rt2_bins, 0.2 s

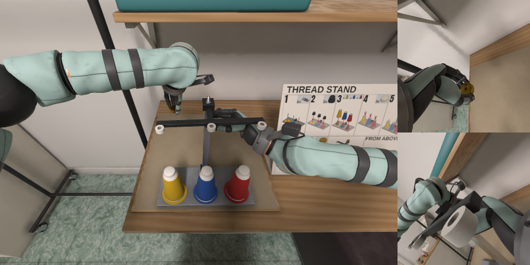R 487 -25 1033, -7 100 5, 100 7 0, 11, tips 13 27 104, 19 50 106, 3 50 105. L 629 78 965, 1 0 -100, -85 -53 0, 23, tips 13 -21 104, 20 -57 105, 5 -57 105. Base. Head 0 31. Camera 209 -1 1274, 71 0 -71, 0 -100 0

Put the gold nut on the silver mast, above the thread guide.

0 128 128 128 128 128 128 255 128 128 128 128 128 128 128 128 128 109 115 155 128 128 139 228 128 128 128 128 128 128 128 128 128 128 128 128 128 128
